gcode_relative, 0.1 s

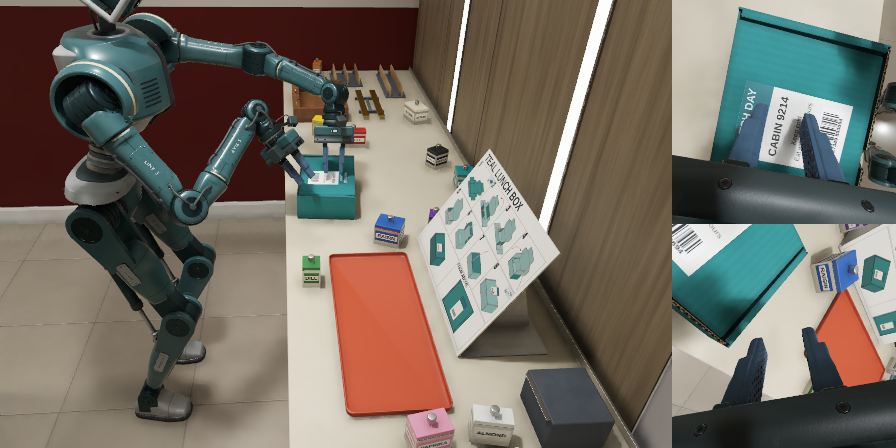R 518 -116 959, 62 -25 -74, 67 -32 67, 34. L 594 -8 927, 0 -42 -91, -100 1 -1, 31. Base. Camera 590 -1400 1678, 1 83 -56, 100 0 2

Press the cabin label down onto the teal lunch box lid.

T1 G91 G1 X8.1 Y-23.7 Z6.4 A2.4 B4.2 C-1.6 S39.7
T2 G91 G1 X-9.1 Y-0.4 Z-3.1 A0.0 B1.0 C0.0 S31.0
